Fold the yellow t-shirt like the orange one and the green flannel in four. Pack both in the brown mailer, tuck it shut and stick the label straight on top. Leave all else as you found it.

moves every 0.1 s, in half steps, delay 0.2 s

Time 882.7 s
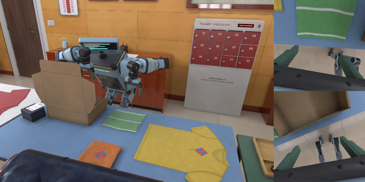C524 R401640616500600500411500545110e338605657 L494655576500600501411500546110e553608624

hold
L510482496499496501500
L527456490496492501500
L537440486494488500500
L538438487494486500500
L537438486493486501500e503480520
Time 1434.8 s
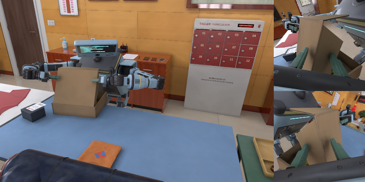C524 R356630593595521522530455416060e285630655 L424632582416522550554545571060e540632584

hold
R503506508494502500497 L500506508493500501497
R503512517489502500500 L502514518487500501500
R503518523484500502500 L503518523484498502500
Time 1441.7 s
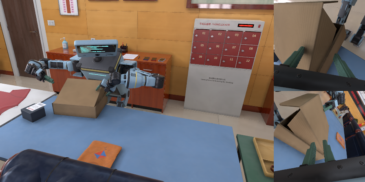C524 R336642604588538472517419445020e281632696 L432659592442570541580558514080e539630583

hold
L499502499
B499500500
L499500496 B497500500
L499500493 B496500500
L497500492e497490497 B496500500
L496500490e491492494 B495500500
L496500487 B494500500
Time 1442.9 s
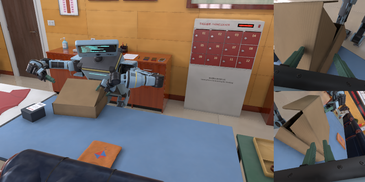C524 R337642607588538472517419445020e282633700 L432659592442570541580558514080e539629586

L494500480 B489500500
L493500479 B488500500
L491500477 B488500500
L493500476 B487500500
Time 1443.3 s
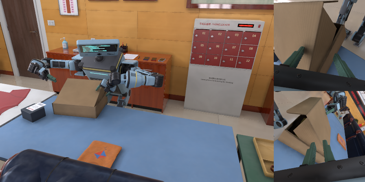C524 R339642612588538472517419445020e284633704 L432659592442570541580558514080e538629588

L491500475 B487500500
L491498475 B486500500
L491500472 B485500500
L491500472 B485500500
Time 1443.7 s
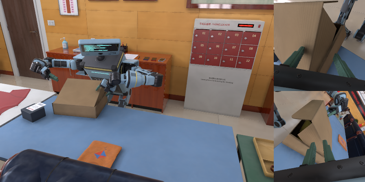C524 R340642617588538472517419445020e285633708 L432659592442570541580558514080e537629591

L491500472 B485500500
L490500470 B484500500
L490500470 B483500500
L491498469 B483500500
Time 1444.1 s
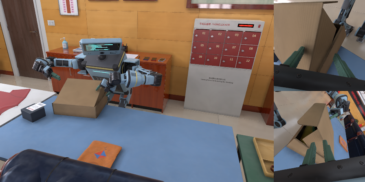C524 R342642623588538472517419445020e287633715 L432659592442570541580558514080e536630595

L491498469e484494490 B483500500
L490500468e480490489 B484500500
L490500468e480496489 B483500500
L488500469 B483500500
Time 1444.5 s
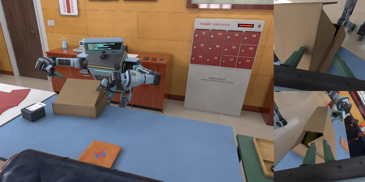C524 R345642631588538472517419445020e290633723 L432659592442570541580558514080e534629600

L490500470 B483500500
L490500468 B483500500
L490500468 B483500500
L490500470 B484500500
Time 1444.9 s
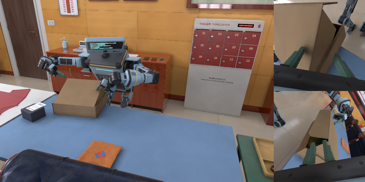C524 R347642637588538472517419445020e292633729 L432659592442570541580558514080e533629604

L490500470 B484500500
L491500469 B484500500
L491500472 B485501500
L490500473 B485501500
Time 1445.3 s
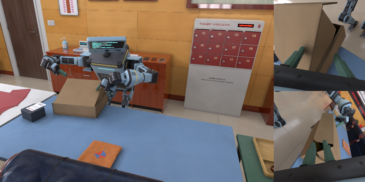C524 R349642644588538472517419445020e294633736 L432659592442570541580558514080e530629609

L491500472 B485500500
L493500473 B486500500
L493500476 B487500500
L493500476 B487500500
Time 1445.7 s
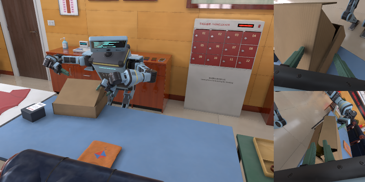C524 R352642650588538472517419445020e296633742 L432659592442570541580558514080e528630613

L493500476 B488500500
L491500480 B489500500
L494500480 B489500500
L494500480 B490500500
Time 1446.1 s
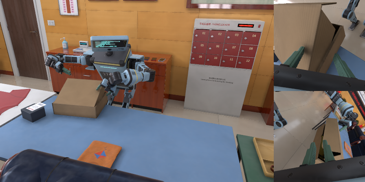C524 R354642656588538472517419445020e298633748 L433659593442570541580558514080e525630617

L496500484 B491500500
L494500486 B492500500
L494500486 B493500500
L496500487 B494500500
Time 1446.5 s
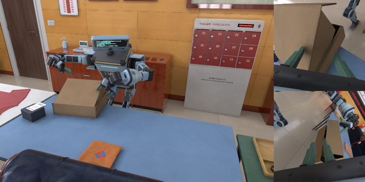C524 R355642660588538472517419445020e300633752 L433659593442570541580558514080e523629620

L499500490 B495500500
L499500493 B495500500
L497500494 B496500500
L499500496
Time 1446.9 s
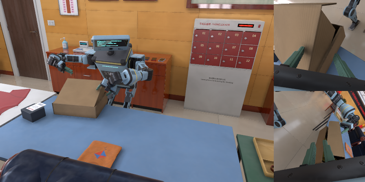C524 R356642663588538472517419445020e300633754 L433659593442570541580558514080e521629622

B499500500
L500502497
hold
hold
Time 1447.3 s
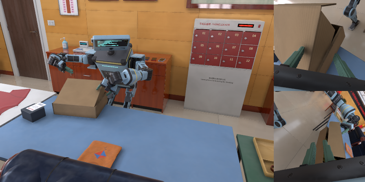C524 R356642664588538472517419445020e301633756 L433659593442570541580558514080e520629623

hold
R510502479503512503495 L500502500
R521504459504524507490 L500502500497500500500
R528506455504528507500 L500504500496500501500
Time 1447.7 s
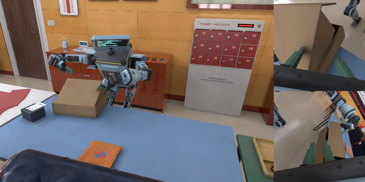C524 R356642663588538471517419444020e301633756 L433659593442570541580558514080e520629623

R529510459504530507500 L500506503
R532512462504530507500 L500506503497500500500
R534512463504530507490 L499504501
R538512464504530507500 L499504501497502500500
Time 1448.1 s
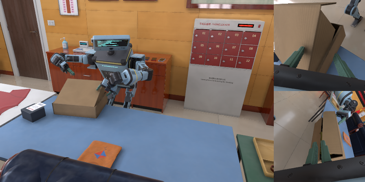C524 R363644653577544454509422438010e300632753 L433660593441571539580559513080e521630623

R541514467504528507500 L499506501496502501500
R544516470504528507500 L499506501
R546518473504528507500 L500506503497500500500
R549522476504528507500 L499504501496500499500
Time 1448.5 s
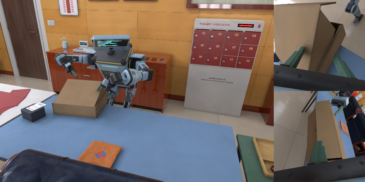C524 R373647645561551439498424435000e300631744 L432661593441571538579560511080e522630623

R549524478504528507500e505482438 L499504501
R530514487503518503500 L499502501497500500500
R508504494 L500502500
hold
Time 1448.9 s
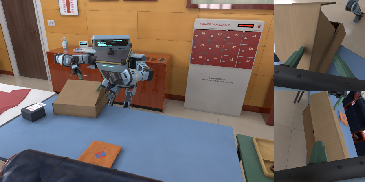C524 R382651641548555431490425434000e301629734 L432661594441572536579560510080e523630624

hold
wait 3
R497498500
hold
hold
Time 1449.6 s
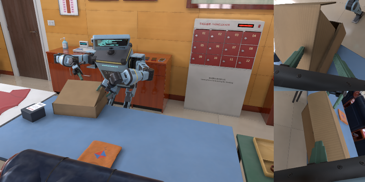C524 R382652641547555431489426434000e301628733 L432661594441572536579561509080e523630624

hold
R497512469
R491524443
R496538462
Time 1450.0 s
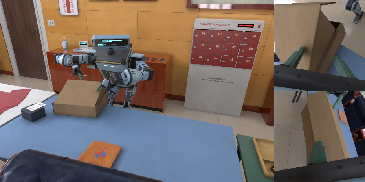C524 R381652638547555431489426434000e301629731 L432661594441572536579560509080e523630624

R500542494
R499534499
R496520487
R496514479 L500502500
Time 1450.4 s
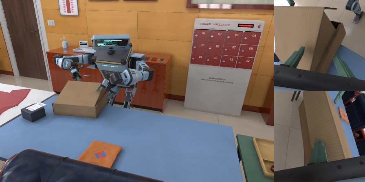C524 R381660633547555431489426434000e302632728 L432661594441572536579560509080e523630624

R498514479e504498482 L500504500
R497512483 L500504500499500501500
R497506486 L501502501497500500500
R499502490
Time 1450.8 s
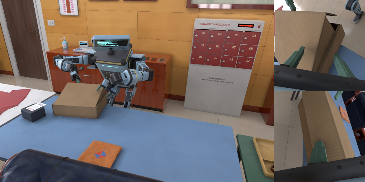C524 R380663629547555431489426434000e302633725 L432663594441572536579561509080e524631624

R500502494
L499502499
R500502497
hold
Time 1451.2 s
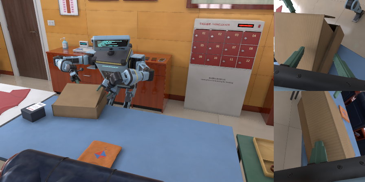C524 R380663628547555431489426434000e302633724 L433662594441573535579561508080e524631624

hold
hold
R499494504 L497498492496494501500
R499486510 L493494482492490503500
R509480514 L490494476486492503500
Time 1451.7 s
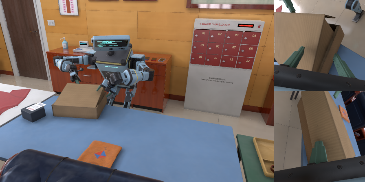C524 R380663628547555431489426434000e303633724 L432662594441573535579560508080e524631624

R520478517 L483496475479496502500
R533476515 L479498473477500500500
R545478514 L477498475477500503500
R555482510 L480500475477500503500
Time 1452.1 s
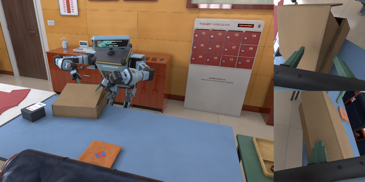C524 R382659630547555431489426434000e302632725 L430661589438575524578563506080e524630624

R562484505e519486449 L483500477479500502500
R559490502 L486502483483500503500
R550496501 L489504489487500501500
R538500498 L496508493
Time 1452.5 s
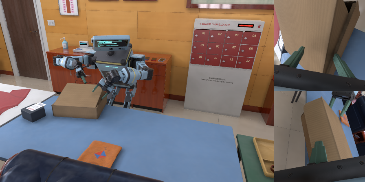C524 R393655633547555431489426434000e305630716 L425661584437577511577564495080e521628623

R527498498
R513500499
R503500500
hold
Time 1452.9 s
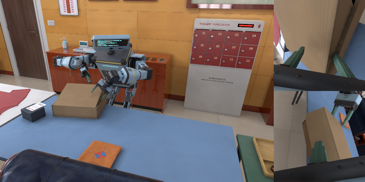C524 R402654632547555431489426434000e309630708 L424662582436577507576564491080e521628623

hold
R501510501 L500502500
R500522503 L500504500
R500530503e501534499
R499536499e501548499 L500504500
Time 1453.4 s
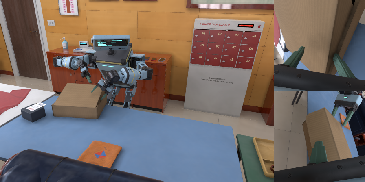C524 R402655632547555431489426434000e309630708 L424662582436577507576564491080e521628623

R500538494e506552497
R500534492e503546500 L500506500
R499526493e506538500
R500518494e503526500 L500508500
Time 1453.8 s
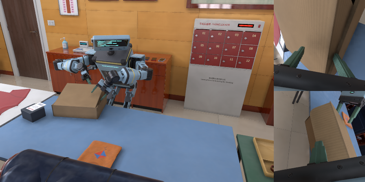C524 R402663632547555431489426434000e309639707 L424662582436577507576564491080e521629623

R499510496e503514500
hold
hold
hold
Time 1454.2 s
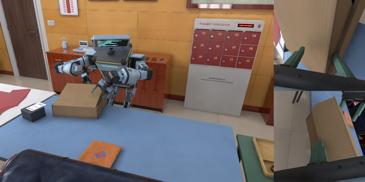C524 R402667631547554431489426434000e310645708 L424663582436577507576564491080e521629623

R500500497 L500510500
R499498493 L500512500
R499496490 L500514500
R500494489
R500492489
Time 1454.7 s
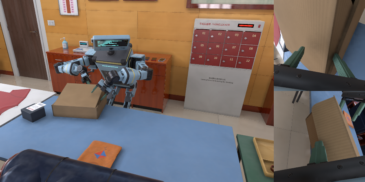C524 R402667631547555431489426434000e310645707 L424663582436577507576564491079e521629623

R499490487
R498490484
R498492482
R498492482
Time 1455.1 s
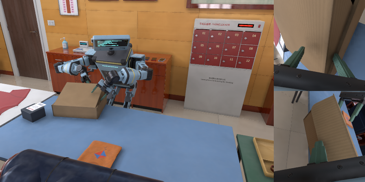C524 R402665629547554431489426434000e310644706 L424663582436577507576564491079e521629623

R498492482 L500514500
R499494487
R499498493
hold
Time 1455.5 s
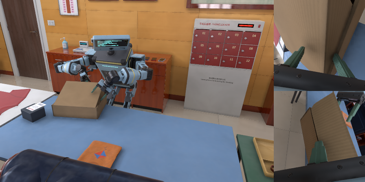C524 R402663625547555431489426434000e311644704 L424663582436577507576564491079e521629623

hold
R500504492 L497522500
R498506484 L497528500503500500500
R498506482
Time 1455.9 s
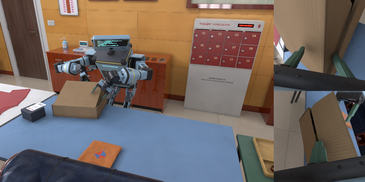C524 R402662624547555431489426434000e311643704 L424663582436577507576564491079e521629623

R498506482 L497528500
R498504482e504494493
R498504484 L497528500501500499500
L496532501501500493500
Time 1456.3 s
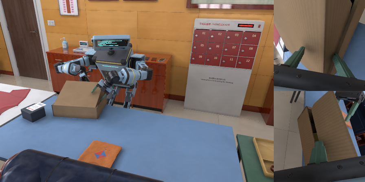C524 R401663622547554431489426434000e312644703 L424663582436577507576564491079e521629623

L494534500501500484500
R499506496 L493536501501500482500
L493536501501500482500
R500502497 L493538501500500480500
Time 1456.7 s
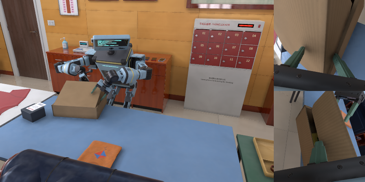C524 R401664620547555431489426434000e312643702 L423664582442581506581558491079e517627623

R500502497 L493538501500500480500
R499502499 L493538501500500480500
L493538501500500480500
R499500499 L494538500501500482500
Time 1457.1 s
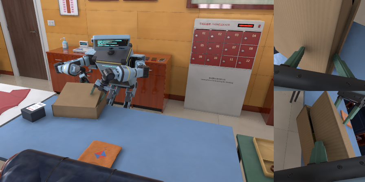C524 R401664620547555431489426434000e312644702 L423665582452587505587549490079e513624622

L496536501501500484500
L496534501500500489500
L496534501501500493500
hold
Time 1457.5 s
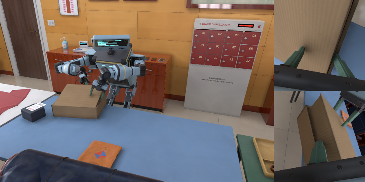C524 R401665621547555431489426434000e312644703 L422666582463593504592537490079e506621622

R500498494 L499534501501500496500
hold
hold
R499496501 L496540501
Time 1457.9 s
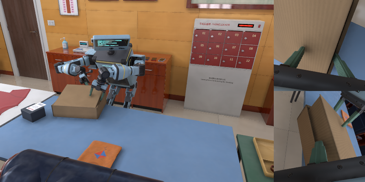C524 R401665621547555431489426434000e312644703 L422666582465594503593535490079e505621622

R496490510 L496544501504498496500
R492482520503502503500 L496542501
R489474523510502504500 L496538501
R482456516517504506500
